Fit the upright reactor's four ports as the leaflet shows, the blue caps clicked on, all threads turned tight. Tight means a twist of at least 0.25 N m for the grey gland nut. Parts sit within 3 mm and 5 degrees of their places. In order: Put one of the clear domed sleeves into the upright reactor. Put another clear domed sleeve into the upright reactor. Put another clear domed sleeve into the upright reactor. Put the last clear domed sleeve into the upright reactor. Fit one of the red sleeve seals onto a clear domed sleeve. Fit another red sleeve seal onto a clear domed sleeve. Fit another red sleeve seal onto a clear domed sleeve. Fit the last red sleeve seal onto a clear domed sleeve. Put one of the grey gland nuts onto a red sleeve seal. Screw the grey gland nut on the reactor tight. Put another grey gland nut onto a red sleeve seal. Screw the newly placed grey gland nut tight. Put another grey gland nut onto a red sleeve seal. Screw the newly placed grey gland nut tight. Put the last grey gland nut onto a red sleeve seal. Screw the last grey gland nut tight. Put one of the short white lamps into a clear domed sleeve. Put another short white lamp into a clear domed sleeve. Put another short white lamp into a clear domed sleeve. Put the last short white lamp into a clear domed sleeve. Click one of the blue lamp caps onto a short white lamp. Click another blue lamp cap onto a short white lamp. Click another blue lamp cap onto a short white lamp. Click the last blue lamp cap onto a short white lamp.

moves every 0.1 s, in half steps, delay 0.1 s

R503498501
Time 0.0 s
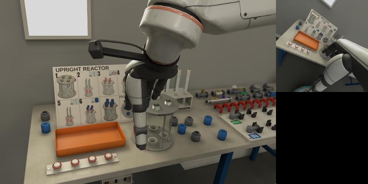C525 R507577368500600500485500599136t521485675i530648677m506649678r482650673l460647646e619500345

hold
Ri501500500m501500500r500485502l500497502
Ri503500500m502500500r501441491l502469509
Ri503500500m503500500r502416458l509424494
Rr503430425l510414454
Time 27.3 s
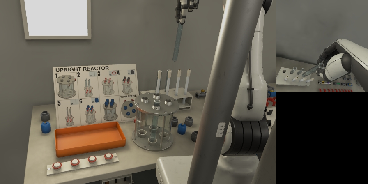C525 R556538538500600501500499600014t522549676i533585677m508584678r486561579l469559572e575503403

R452518408498504501500t501526490
R451520406497504499500
R450518409497504499500
R450520409496504502500
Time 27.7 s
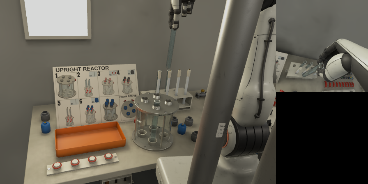C525 R546542520500600501503499600014t522549676i533585677m508584678r486561579l469559572e576501388

R450520409496504502500
R449520407497504499500
R450518409497504499500
R450518409496504502500
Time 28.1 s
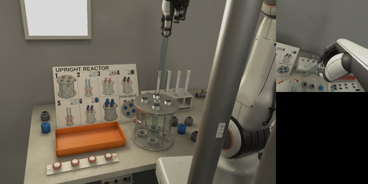C525 R534548497500600501507499600014t522549676i533585677m508584678r486561579l469559572e583501371

R451520410496504502500
R454520416497504499500
R461516430497504499500
R472510449496502502500
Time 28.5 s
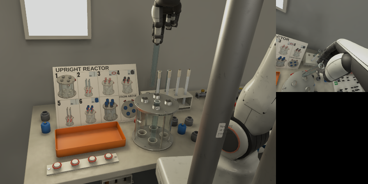C525 R523552478501600502511498599014t522549676i533585677m508584678r486561579l469559572e591502365

R483506470
hold
hold
R503498501
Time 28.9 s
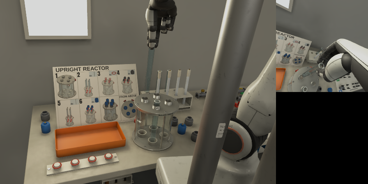C525 R520553473500600501512499599014t522549676i533585677m508584678r486561579l469559572e592503365

hold
hold
Rt500526491i498486495m500486493
hold
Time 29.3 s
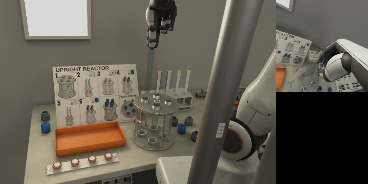C525 R520553473500600500511500599014t522549676i533585677m508584678r486561579l469559572e592503365

hold
R498514496
R496528491
R497536490
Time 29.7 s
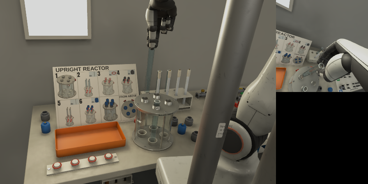C525 R520555472500600500511500599014t520549676i534584677m508584678r486561579l469559572e593503365

R499534494
R501534497
R502528499
R503516501
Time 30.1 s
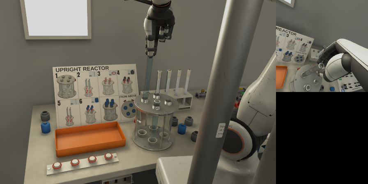C525 R519563471500600500511500599014t520549676i534584677m508584678r486561579l469559572e593503364

Rt503526490
hold
hold
R499516498
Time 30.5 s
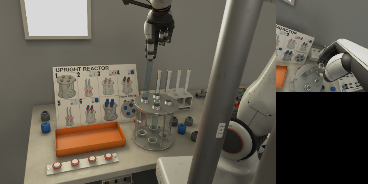C525 R519565471500600500511500599014t521549676i534584677m508584678r486561579l469559572e593503364

R499538498
R499558498
R496566497
R496572496
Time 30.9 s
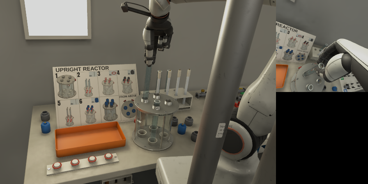C525 R519574471500600500511500599014t521549676i534584677m508584677r486561579l469559572e593503365

R498572496
R499578498
R499580498
R501578497
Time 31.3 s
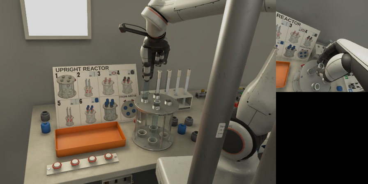C525 R518591470500600500511500599014t521549676i534584677m508584677r486561579l469559572e590502368

R502564499
R502548499
R502534499
R501526497
